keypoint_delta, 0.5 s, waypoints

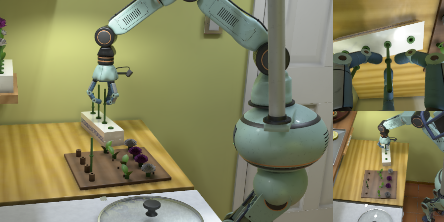R -201 526 1785, 1 100 -3, -25 -3 -97, 25, tips 0 -21 132, 18 10 132, -18 10 132. Base. Camera 661, 2 29 96, 100 -6 0

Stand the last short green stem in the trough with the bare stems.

R500430489501500506499500498t500500500i501501500m499500500 B500500500
